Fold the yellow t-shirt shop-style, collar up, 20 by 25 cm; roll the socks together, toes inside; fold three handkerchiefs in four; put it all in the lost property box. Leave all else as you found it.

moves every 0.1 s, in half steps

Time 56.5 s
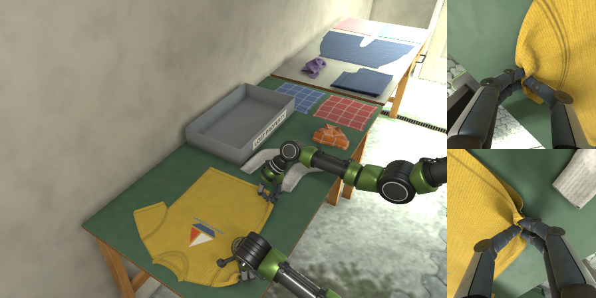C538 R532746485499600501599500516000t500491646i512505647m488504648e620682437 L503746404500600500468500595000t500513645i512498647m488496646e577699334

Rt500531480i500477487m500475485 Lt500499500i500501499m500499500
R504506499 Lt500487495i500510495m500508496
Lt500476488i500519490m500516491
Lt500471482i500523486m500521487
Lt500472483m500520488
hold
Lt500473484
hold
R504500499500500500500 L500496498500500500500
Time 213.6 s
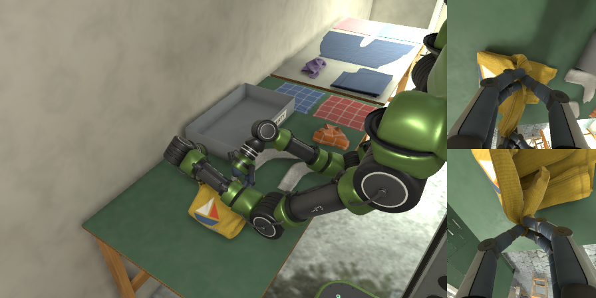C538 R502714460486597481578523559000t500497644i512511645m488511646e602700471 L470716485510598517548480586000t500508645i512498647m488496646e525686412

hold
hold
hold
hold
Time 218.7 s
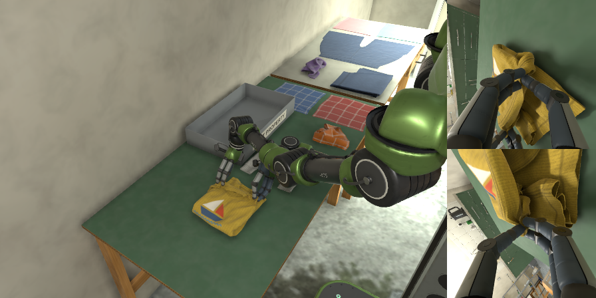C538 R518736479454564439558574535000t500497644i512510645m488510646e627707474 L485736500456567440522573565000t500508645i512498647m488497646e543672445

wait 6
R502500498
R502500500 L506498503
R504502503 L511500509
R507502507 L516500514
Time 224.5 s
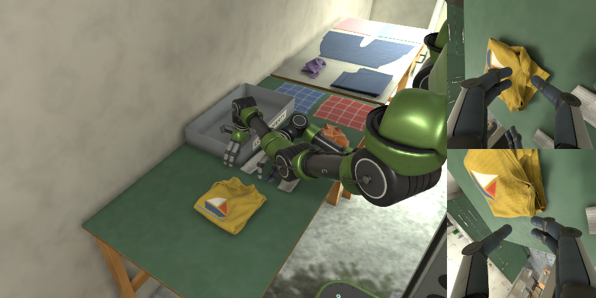C538 R527723490463579451569559543031t500475646i512523647m488523647e628707475 L495723513466582453528556578031t500524646i512477646m488477647e545669447

R510462501521506479500 L481452474528496484500
R508464501521508479500 L478454471528496484500
R508466501521508479500 L478454469528496482500
R506468501521508479500 L478458467526496483500
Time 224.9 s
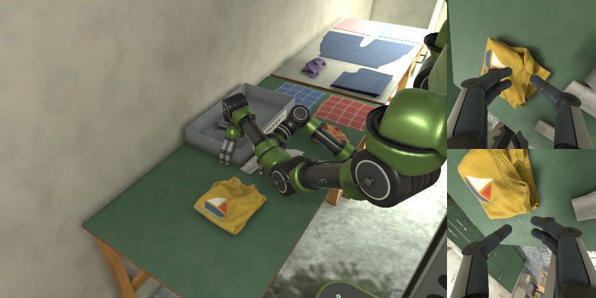C538 R529718491470587460576547546031t500475646i512523647m488523647e626707476 L492717510474590465531543585031t500524646i512477646m488477647e542676440

R506470501521508479500 L475462465526494484500
R506474501518510482500 L477468465523492487500
R506476503516512484500 L477472463519488489500
R506478503514514484500 L477474461515484492500
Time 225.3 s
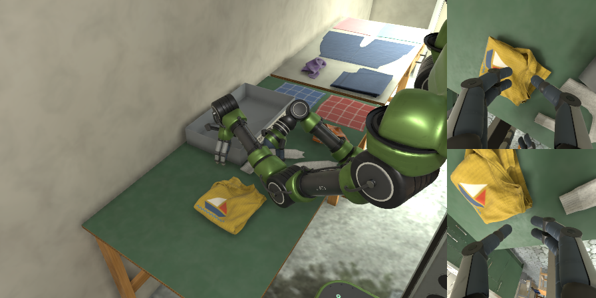C538 R530714492479594473583532545031t500475646i512523647m488523647e623706476 L488711504483596477529527592031t500524646i512477646m488477647e538680433

R507480505514516486500 L476474457515484492500
R505480505514516486500 L476476453515484492500
R504480503514516486500 L473476449515484492500
R502482504514516486500 L473478445513482492500
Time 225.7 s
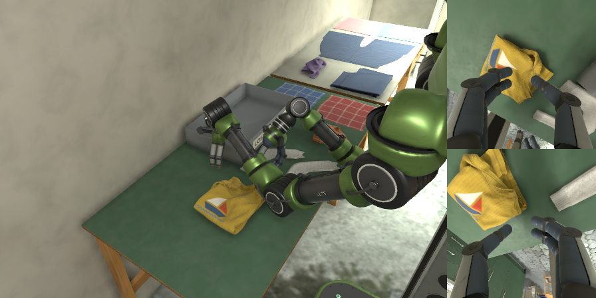C538 R531711493484597481589523540031t500475646i512523647m488523647e621706477 L484708498489598483523519596031t500524646i512477646m488477647e536683428

R504484503514516486500 L472478443513482492500
R503486506514516486500 L472480439513482494500
R505486505514514486500 L470482437513484494500
R503486506514514486500 L469484433513484494500
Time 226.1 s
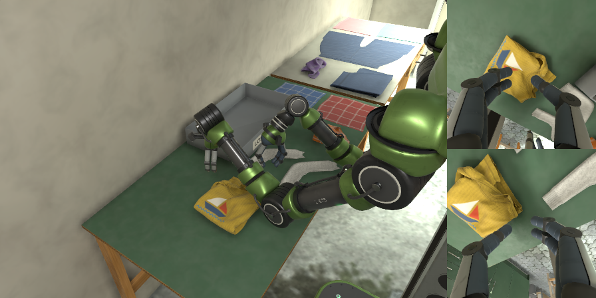C538 R531709495491599490594511533031t500475646i512523647m488523647e618705477 L479704488494599491513510599031t500524646i512477646m488477647e534686421

R503488506514516486500 L469484431513484492500
R501490506514516486500 L468488427515484492500
R501492506515516488500 L469490429513484492500
R501494504509510491500 L477494449509488495500
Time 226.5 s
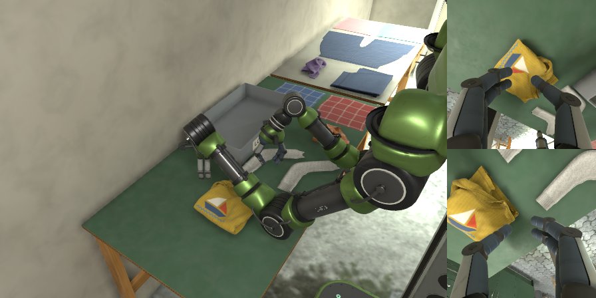C538 R531707496498600499597502525031t500475646i512523647m488523647e614704476 L473702477499600499504501600031t500524646i512477646m488477647e531689414

R502498502505506495500 L488496471
hold
L502498498
R502498500
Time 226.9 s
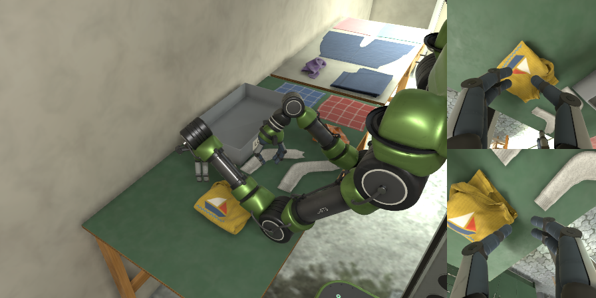C538 R531707496500600500597500523031t500475646i512523647m488523647e613704476 L472702475500600500502500600031t500524646i512477646m488477647e531690411

hold
R484502502500496500500t500503499i500499499m500498499 L502504500504502501500
R457512508500490500500t500508498i500495499m500494499 L504512501508504499500
R431518513500484500500t500503499i500498500m500497499 L506524503514508498500
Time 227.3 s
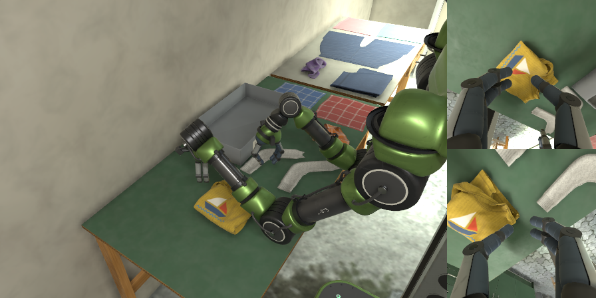C538 R528708497500600500596500526024t500480645i512521646m488520646e612703477 L472703475500600502503498600031t500524646i512477646m488477647e531690411

R417524517500480500500t500507498i500494499m500494499 L508530503516508498500
R415526517500480500500t500497501i500500501m500501501 L508532503516510498500
R419528515500480502500t500497501m500502501 L508532503516510498500
R425528514500480502500i500502501 L509532505518510498500
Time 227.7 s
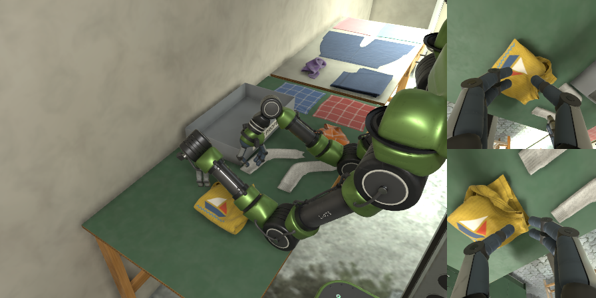C538 R514713500501600500593499537024t500479645i512520647m488520647e602699480 L473709476502599511509489599031t500524646i512477646m488477647e534693407

R429528513500480502500 L509534505518510498500
R435530512500480502500 L509536505518510498500
R437530512500480502500 L506538503518510498500
R443532511500478502500 L506538503518510498500
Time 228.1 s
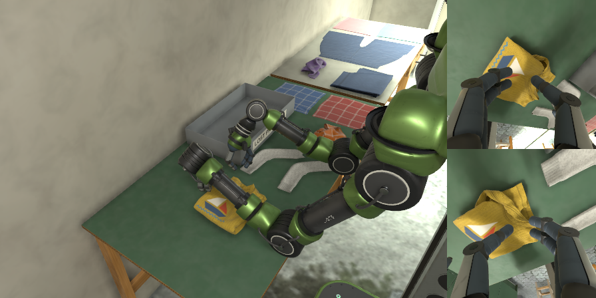C538 R503718502500600500588500547026t500478645i512520647m488521647e595695483 L474715477504598521514479597031t500524646i512477646m488477647e536696404

R449532511500478502500 L508538503518510498500
R453534508500480502500 L509538505516510500500
R457534508500484502500 L509540505516510498500
R459536507500484500500 L507540505516510498500
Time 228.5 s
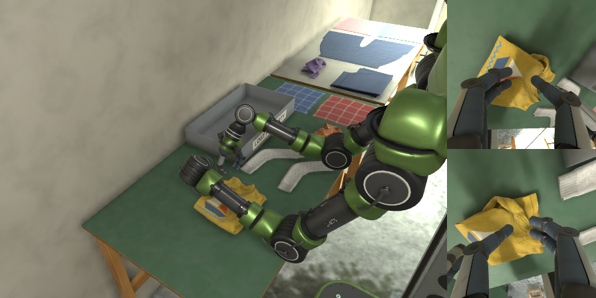C538 R495724504500600500582500557026t500478645i512520647m488521647e589690485 L475721478507595529519470593031t500524646i512477646m488477647e538698401

R461538507500486500500 L506540503518510498500
R467540506500486500500 L506540503514508498500
R474540503500486502500 L507542505
R484538502500488502500 L507540505
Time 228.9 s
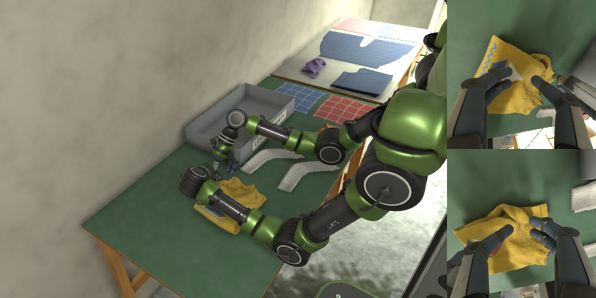C538 R489731504501600500577500563026t500478645i512520647m488521647e584686486 L476728479509593536523463590031t500524646i512477646m488477647e540699399

R494538501 L507542507502500502500
R500538502 L507544507
R502538502 L507546507
R502538500 L507546505500500500500
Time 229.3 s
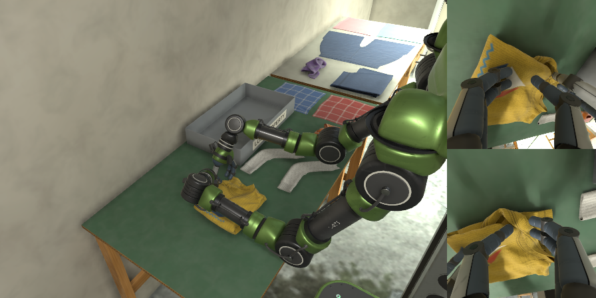C538 R488737505500600500576500565026t500478645i512520647m488521647e583686487 L477735480509593536523463590031t500524646i512477646m488477647e541699398

R502538500 L507548505
R502532500 L506540503
hold
R502508500
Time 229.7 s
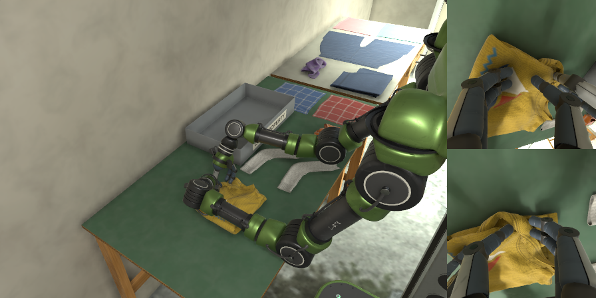C538 R488742505500600500576500565026t500478645i512520647m488521647e583686487 L477741480509593536523463590030t500524646i512478646m488478646e542700398

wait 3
Li500499501
hold
R504498501 Li500498501m500498501
hold
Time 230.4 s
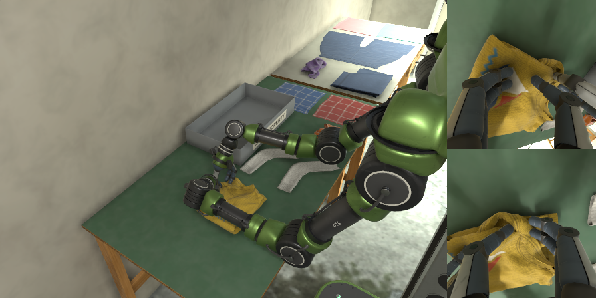C538 R488742505500600500576500565026t500478645i512520647m488521647e583686487 L477741480509593536523463590030t500524646i512478647m488478646e542700398

hold
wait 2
R502498500t500504500i500495500m500495500
hold
Rt500504500i500495500m500495500 Li500497501m500498501
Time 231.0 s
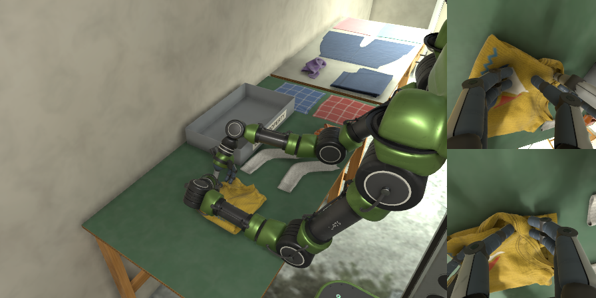C538 R488742505500600500576500565020t500480645i512518647m488518647e583686487 L477741480509593536523463590030t500524646i512478647m488478647e542700398

Rt500504500i500495500m500495500
Rt500504500i500495500m500495500 Lm500497500
Rt500504500i500495500m500495500
Rt500504500i500495500m500495500
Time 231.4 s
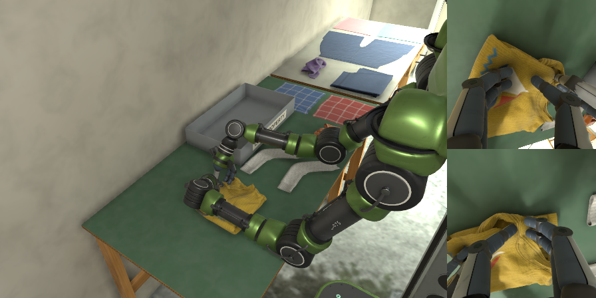C538 R488742505500600500576500565011t500485645i512512647m488513647e583686487 L477741480509593536523463590030t500524646i512477647m488477646e542700398

Rt500504500i500495500m500495500 Li500498500
Rt500504500i500495500m500494500
Rt500504500i500494500m500494500 Lm500498501
Rt500504501i500494500m500494500
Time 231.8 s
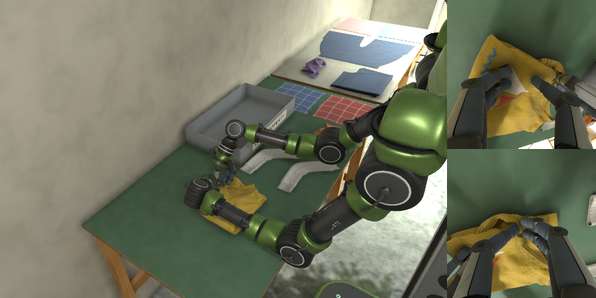C538 R488742505500600500576500565001t500489645i512507647m488507647e583686487 L477741480509593536523463590031t500524646i512477646m488477646e542700398

Rt500505500i500494499m500494499
Rt500506499i500494499m500494499
Rt500508499 Lm500498501
Rt500508496i500494497m500494497
Rt500520490i500485492m500484492
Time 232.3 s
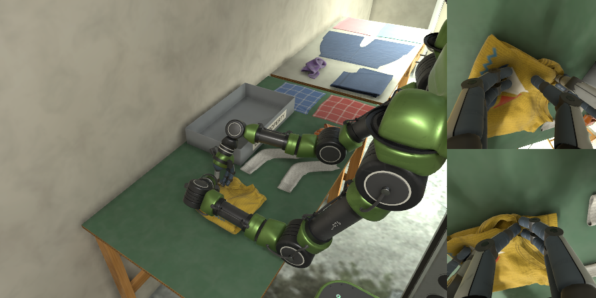C538 R488742505500600500576500565000t500492646i512503647m488504647e583686487 L477741480509593536523463590031t500524646i512477646m488477646e542700398

Rt500529481i500476486m500476486
Rt500531480i500475486m500474485
hold
hold
hold
Lm500498502
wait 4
Lm500497500
hold
hold
hold
R506492503495500505500
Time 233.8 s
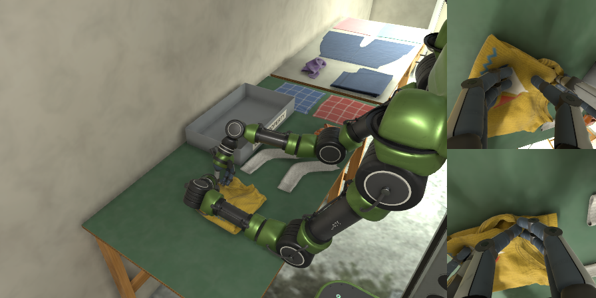C538 R488742505500600500576500565000t500493645i512501646m488504647e583686487 L477741480509593536523463590031t500524646i512477646m488477647e542700398

R511486507491500507500 Li500498501
R517482510485500510500
R520484512483500512500
R520486512483500512500
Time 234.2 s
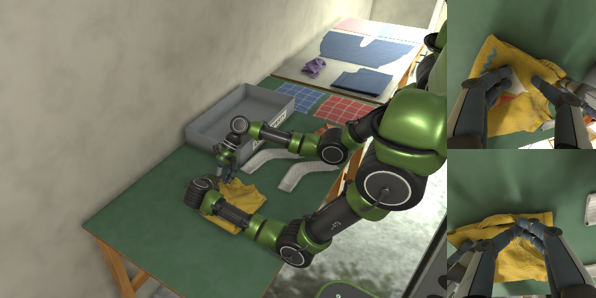C538 R490740506494600492576509565000t500493645i512501647m488504647e586688488 L477741480509593536523463590031t500524646i512477647m488477647e542700398

R518490512483500512500
R518494512481500512500 L502502500
R518498512481500512500
R518500514482500514500 Lm500497500
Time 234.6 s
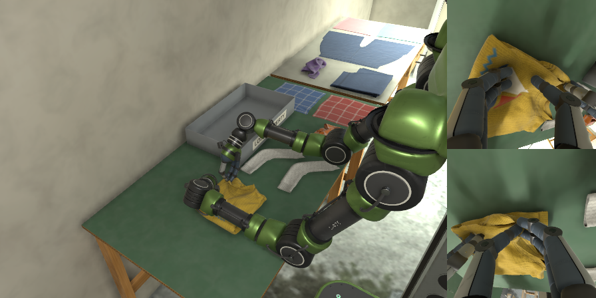C538 R493739508487598483575521563000t500493645i512501647m488504647e590690490 L477741481509593536523463590031t500524646i512477647m488477647e542700398

R518502514482500514500
R520504514481500512500
R518506514479500513500
R518508514479500513500 Lm500498501
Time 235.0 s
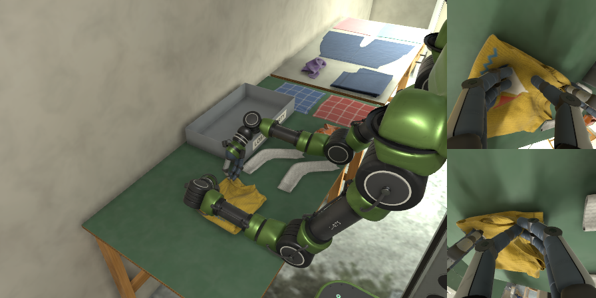C538 R495739510480594472572533560000t500493645i512501647m488504647e594692492 L477741481509593536523463590031t500524646i512477647m488477646e542700398

R518510514482500514500
R513508510
hold
R504500501498500502500
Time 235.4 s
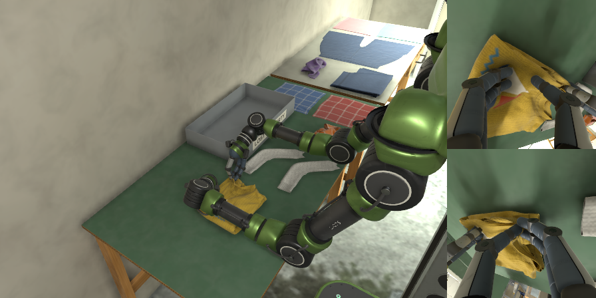C538 R497741511475591466570541558000t500493645i512501647m488504647e597692494 L477741481509593536523463590031t500524646i512477647m488477646e542700398

Li500497500m500498501
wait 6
Li500497501
hold
Ri500477486
R502500500t500519488i500487491m500485491
Rt500499497i500506498m500504498 Lm500498501
Rt500485500i500514499m500515499
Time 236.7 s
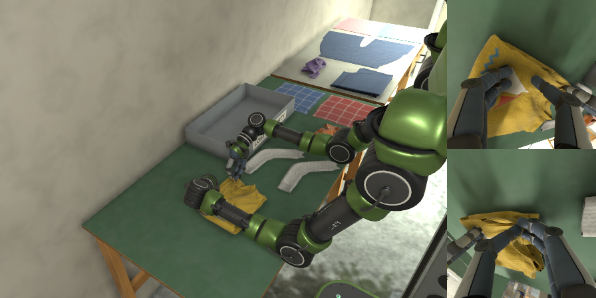C538 R497741511475591466570541558000t500493644i512502646m488504646e597693494 L477741481509593536523463590031t500524646i512477646m488477646e542700398

Rt500481501i500522501m500520500
Rt500481502i500522501m500519501
Rt500492501i500512501m500510501
Rt500499500i500504500m500503500 Li500498501m500499501
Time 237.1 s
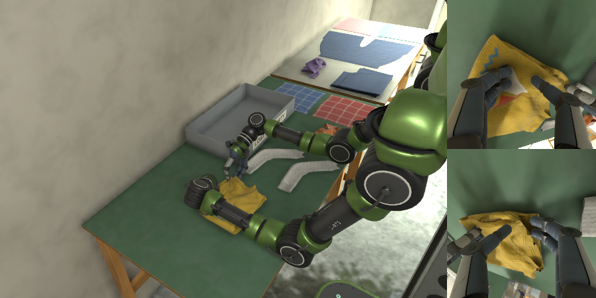C538 R497741511475591466570541558030t500475645i512522646m488523646e597693494 L477741481509593536523463590031t500524646i512477646m488477647e542700398

Rm500499500
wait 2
R502500500
hold
R502500502
R504498501 Lm500498501
R506490503502502498500
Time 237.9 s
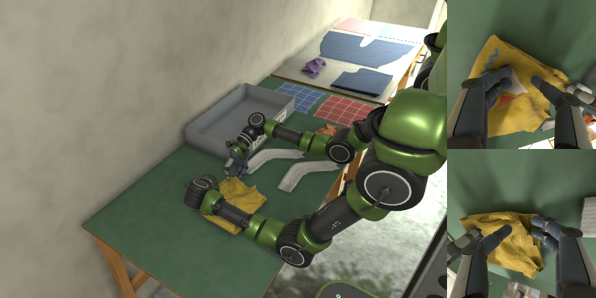C538 R497741512475591466570541558031t500476645i512524646m488523646e597693494 L477741481509593536523463590031t500524646i512477647m488477647e542700398

R509480505503502496500 L502498500
R511466507507504493500 L504488498498500500500
R513454508507504493500 L503474496496498501500
R517446510507504493500 L503462494494498501500
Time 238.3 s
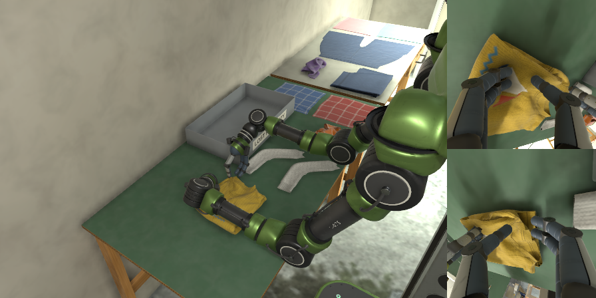C538 R499737513477592469573537558031t500476645i512524646m488523646e598693494 L477740480509593535523464590031t500524646i512476647m488476647e542700398

R521442509507504493500 L503452492492498501500m500499500
R523442507509508491500 L504446487492498503500i500501499m500500499
R525444505512514486500 L504442485490498503500m500501499
R529446502514518484500 L504440483488494504500
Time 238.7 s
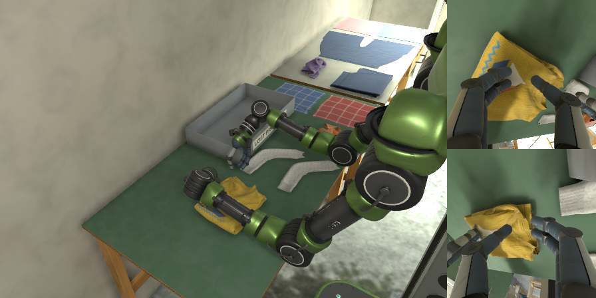C538 R502728514480595475577531556031t500476645i512524646m488523646e599694493 L478732479507595531522468592031t500524646i512476647m488476647e542700399

R532446500514520484500 L502436482484490502500i500501500
R538444499514520486500 L501432478480486503500
R542444495514520486500 L499428474478486503500
R545444492514520486500 L498424468476486503500
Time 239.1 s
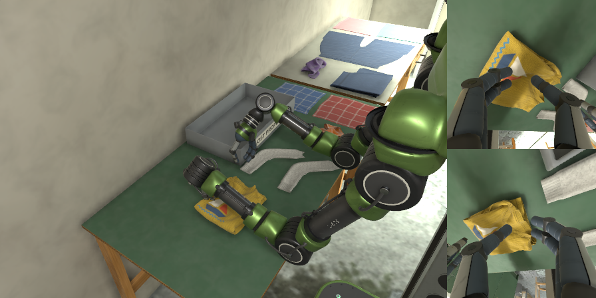C538 R508719515486598484585520549031t500476645i512524646m488523646e601696490 L478722475504597522517477596031t500524646i512477647m488476647e541699400

R549442490514520484500 L497420464476486503500
R553440489514520484500 L497416460478484501500
R557440487514520484500 L497414458478484501500
R560438484514520484500 L496410454478484503500
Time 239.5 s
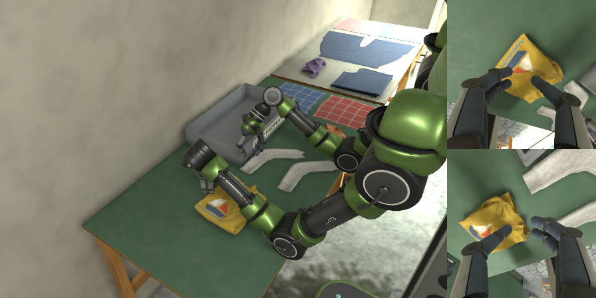C538 R516710513493600493591509540031t500476645i512524646m488523646e602697487 L477709469502599510508490599031t500524646i512477647m488476647e537696403

R560440484514520486500 L496412454478486503500
R545456488511514489500 L498434466484490502500
R527476492505508493500 L499462480
hold
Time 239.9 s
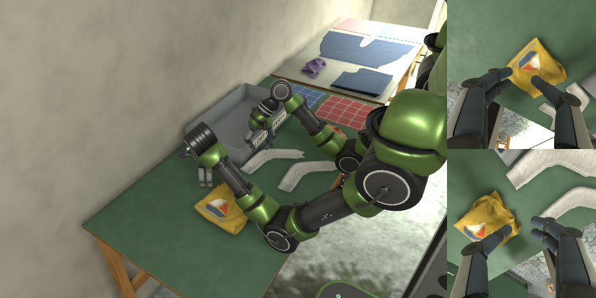C538 R523703511499600500595501533031t500476645i512524646m488523646e603698485 L476698463500600501502499600031t500524646i512477647m488476647e533693406

hold
hold
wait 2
L504498501
hold
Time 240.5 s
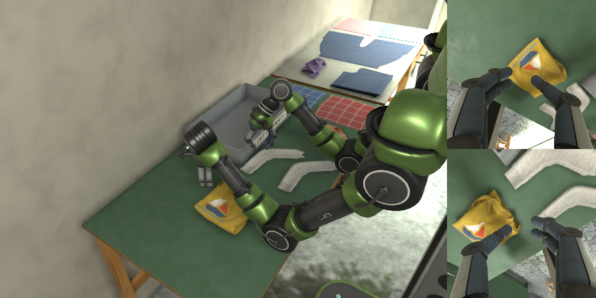C538 R524702511500600500595500532031t500476645i512524646m488523646e602698486 L476697463500600500502500600031t500524646i512477647m488476647e533693406

hold
hold
hold
B500497500
B499487500
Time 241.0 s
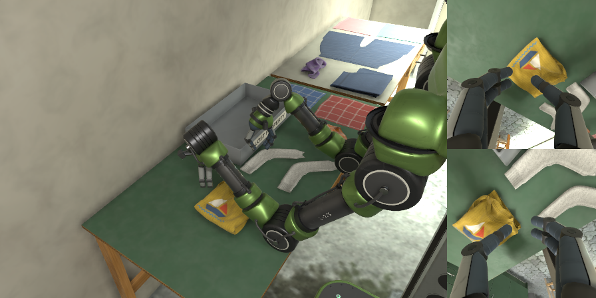C538 R524702511500600500595500532031t500476645i512524646m488523646e603698486 L476697463500600500502500600031t500524646i512477647m488476647e533693406

B498473500
B497459501
B497448500
B497440500
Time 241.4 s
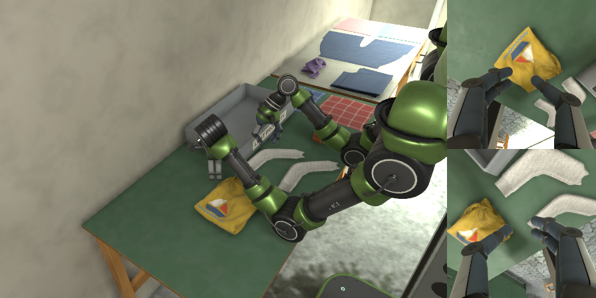C538 R533702522500600500595500532031t500476645i512524646m488523646e612698497 L485697474500600500502500600031t500524646i512477647m488476647e543693418

B496436500
B496435501
B496437501
B497443500
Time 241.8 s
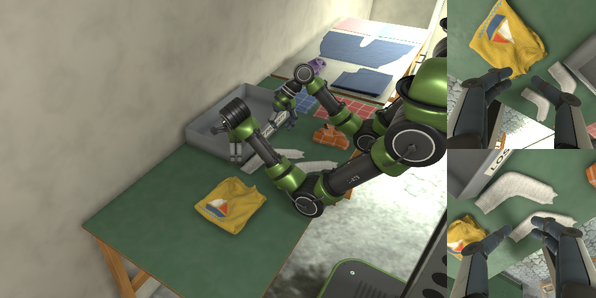C538 R550702543500600500595500532031t500476645i512524646m488523646e629698517 L502697494500600500502500600031t500524646i512477647m488476647e559693438

B497453500
B498465500
B498478500
hold
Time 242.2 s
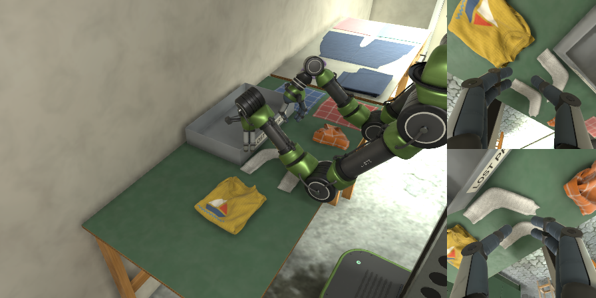C538 R561702556500600499595501532031t500476645i512524646m488523646e639698529 L513697507500600500502500600031t500524646i512477647m488476647e569693450

hold
hold
hold
hold
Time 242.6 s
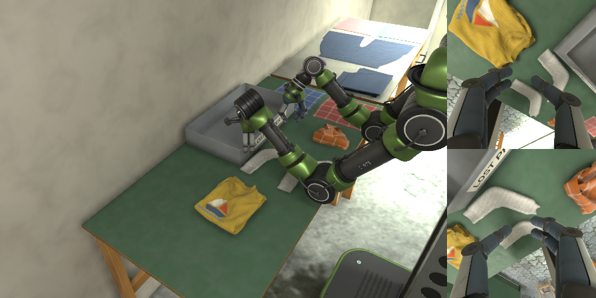C538 R560702554500600500595500532031t500476645i512524646m488523646e639698529 L512697506500600500502500600031t500524646i512477647m488476647e570693450

hold
hold
hold
R500498498
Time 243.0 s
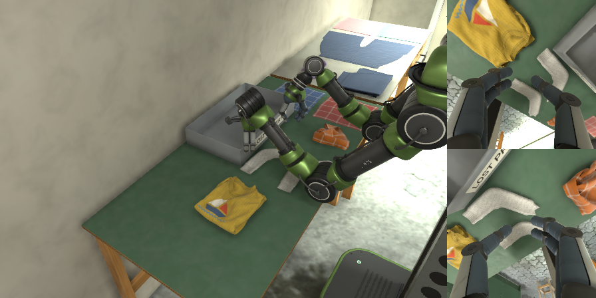C538 R561702555500600500595500532031t500476645i512524646m488523646e639698530 L513697507500600500502500600031t500524646i512477647m488476647e570693450

hold
hold
hold
R510524499500508500500 L507526523500502500500
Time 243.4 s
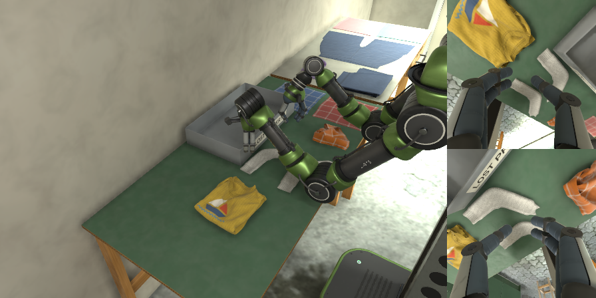C538 R560702555500600500595500532031t500476645i512524646m488523646e639698530 L513697506500600500502500600031t500524646i512477647m488476647e570693450

R516548496500516500500 L512552547500504500500
R521570493500524500500 L516574564500506500500
R522572495500526500500 L517578568500506500500
R520572495500526500500 L517578566500506502500
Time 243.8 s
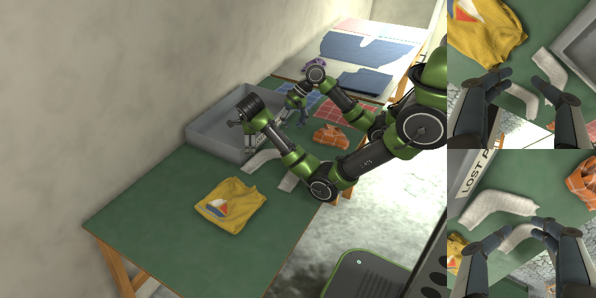C538 R563711555500600500598500522031t500476645i512524646m488523646e646701526 L514707515500600500505500600031t500524646i512477647m488476647e573694452

R518570496500526502500 L514576561500506502500
R516568496500526502500 L511572553500506502500
R516564496502526500500 L510570545502506500500
R512560496502526500500 L507566535502506500500
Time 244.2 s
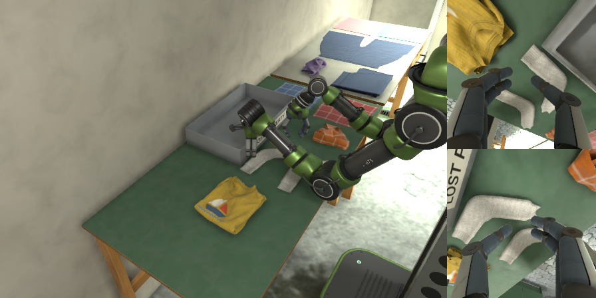C538 R565723554500600499600500508031t500476645i512524646m488523646e653704522 L516719524500600499508501600031t500524646i512477647m488476647e575695454

R508556497502524500500 L506562528502506500500
R506552497500518500500 L502558518
R502548498 L502554512
R502546498 L501554508
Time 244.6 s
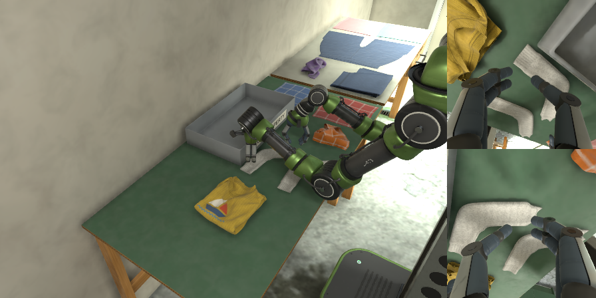C538 R566731554500600500600500496031t500476645i512524646m488523646e657706519 L517729528500600500510500599031t500524646i512477647m488476647e577695454

R502546498500502502500 L501552506
R502544500 L501550504
R502542500 L501546504
R502538500500502500500 L501544504
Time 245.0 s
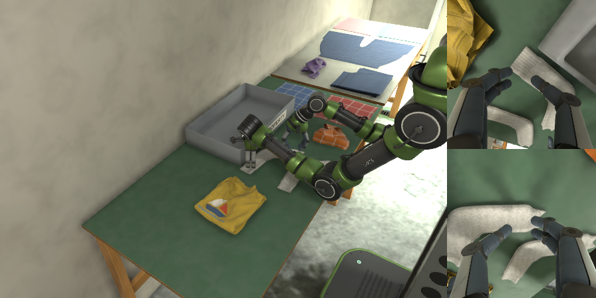C538 R566739554500600500600500496031t500476645i512524646m488523646e660706518 L517738529500600500511500599031t500524646i512477647m488476647e577695454

R502536498 L501540504
R502532498 L500538502
R502528498 L502534500
R502520500 L502524500
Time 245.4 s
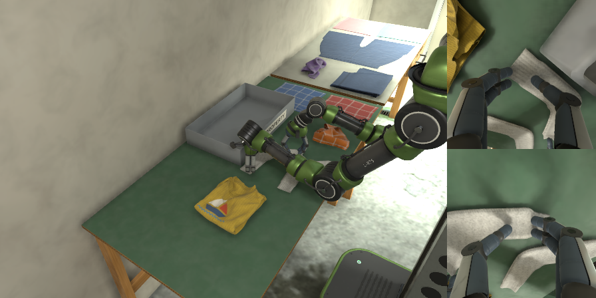C538 R566745554500600500600500495031t500476645i512524646m488523646e661707518 L516744530500600500510500599031t500524646i512477647m488476647e578696453

hold
hold
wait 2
Ri500499500
Rt500504500i500496500m500496500 Lt500495500i500504500m500505500
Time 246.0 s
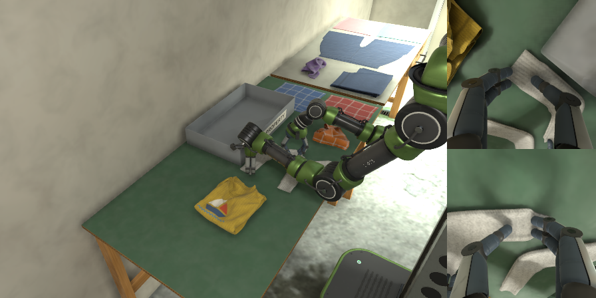C538 R566746554500600500600500495030t500476645i512524646m488523646e661707518 L516746530500600500511500599031t500524646i512477647m488476647e578696453

Lt500494500i500505500
R502502500t500504500i500496500m500495500 L500502498m500505500
Rt500504500i500496500m500496500 Lt500494500i500505500m500506500
Rt500504500i500496500m500496500 L500502498t500494500i500505500m500505500
